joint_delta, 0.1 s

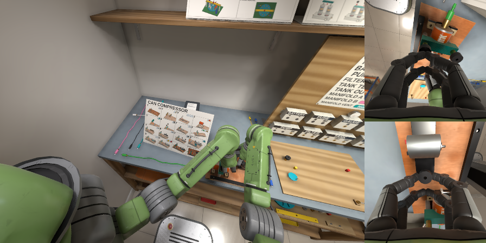R joints 4 -16 68 58 125 142 -58, 485 -224 71, 0 0 -100, -100 2 0, 20, tips 18 -17 146, 18 18 146, -18 6 142, -18 -5 142. L joints -42 -12 70 60 58 -134 -72, 406 -141 142, 7 -25 -97, 97 23 1, 0, tips 18 4 145, 18 -5 146, -18 -5 146, -18 5 146. Torso joints 765. Base. Camera 107 18 751, 65 15 -74, 23 -97 0

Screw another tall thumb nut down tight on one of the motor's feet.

R503547436531475533751485t500517493i500474488m500488494r500511494 L503498485505494515488500t500483492i500527486m500524486r500476486
